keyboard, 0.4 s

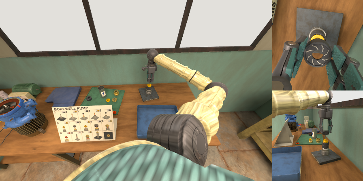R 122 631 760, 0 100 0, -8 0 100, 48. Base. Head -55 45. Camera 849, -1 72 69, 100 1 0

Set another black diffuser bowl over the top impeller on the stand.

> f12 x4
